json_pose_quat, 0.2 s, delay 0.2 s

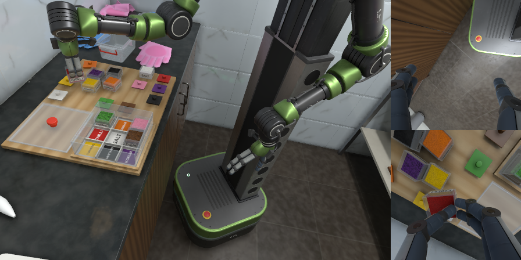R 628 -213 997, 0 -7 -100, -8 99 -7, 0, tips 0 -7 144, 12 6 147, -12 7 146. L 122 222 787, 38 0 -93, -93 0 -38, 126, tips 0 75 145, 12 -74 147, -12 -74 147. Base. Camera 597 633 1537, -35 -61 -71, -91 39 12
{"right": {"position": [0.628, -0.213, 0.997], "rotation": [0.000, -0.041, 0.999, -0.036], "gripper": 0.000, "thumb": [0.000, -0.007, 0.144], "index": [0.012, 0.006, 0.147], "middle": [-0.012, 0.007, 0.146]}, "left": {"position": [0.122, 0.222, 0.787], "rotation": [0.136, -0.694, 0.694, -0.135], "gripper": 0.126, "thumb": [0.000, 0.075, 0.145], "index": [0.012, -0.074, 0.147], "middle": [-0.012, -0.074, 0.147]}, "base": [0.000, 0.000, 0.000]}

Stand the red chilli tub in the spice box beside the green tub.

{"right": {"position": [0.608, -0.092, 1.008], "rotation": [0.009, -0.278, 0.960, -0.028], "thumb": [0.000, 0.006, 0.138], "index": [0.012, -0.006, 0.141], "middle": [-0.012, -0.005, 0.141]}}
